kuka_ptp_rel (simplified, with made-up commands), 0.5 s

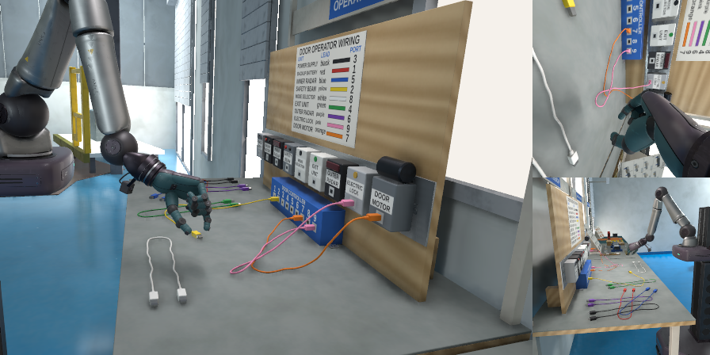R joints 40 36 -4 126 -26 -41 -49, 446 -309 111, 25 -68 -69, 94 34 0, 16, tips 16 25 124, 15 69 125, 6 43 74, -10 40 66, -21 39 60. Torso joints 721. Base. Camera 330 -1087 392, 31 93 -21, 95 -31 6

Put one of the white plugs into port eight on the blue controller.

PTP_REL {A1 -2.27, A2 6.64, A3 -3.70, A4 -2.50, A5 14.97, A6 -2.66, A7 -1.63}
GRIP(16.4)
